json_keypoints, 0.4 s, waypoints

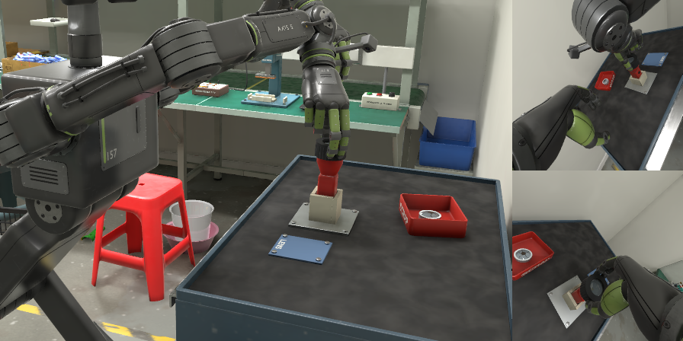R 509 31 146, 0 -1 -100, 50 -87 1, 49, tips 16 15 124, 23 80 125, 6 79 125, -10 43 56, -22 42 51. L 435 244 226, 3 -2 -100, -88 47 -4, 52, tips 15 -13 124, 24 -80 125, 6 -80 125, -10 -40 66, -21 -39 59. Base. Camera 747 -983 458, -33 88 -33, 93 36 3
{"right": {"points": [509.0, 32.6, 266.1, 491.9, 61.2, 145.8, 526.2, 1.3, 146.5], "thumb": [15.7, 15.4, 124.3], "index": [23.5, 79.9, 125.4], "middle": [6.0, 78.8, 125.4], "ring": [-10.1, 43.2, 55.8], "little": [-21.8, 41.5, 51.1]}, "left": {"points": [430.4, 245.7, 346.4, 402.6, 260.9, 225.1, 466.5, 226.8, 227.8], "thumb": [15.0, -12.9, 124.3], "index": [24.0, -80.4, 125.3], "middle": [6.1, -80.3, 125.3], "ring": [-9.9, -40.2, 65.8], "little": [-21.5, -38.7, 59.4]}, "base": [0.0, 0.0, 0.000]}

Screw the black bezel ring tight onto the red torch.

{"right": {"points": [509.0, 33.4, 267.1, 484.6, 61.0, 146.7, 533.6, 2.3, 147.6], "thumb": [15.6, 10.5, 124.3], "index": [23.2, 84.7, 125.5], "middle": [6.0, 83.5, 125.4], "ring": [-10.4, 42.6, 56.0], "little": [-21.4, 41.5, 51.1]}, "left": {"points": [430.2, 245.8, 346.4, 402.5, 261.2, 225.1, 466.3, 227.1, 227.8], "thumb": [14.3, -12.7, 124.3], "index": [24.0, -80.8, 125.1], "middle": [6.1, -80.1, 125.2], "ring": [-10.0, -40.2, 65.7], "little": [-20.7, -38.9, 58.6]}}
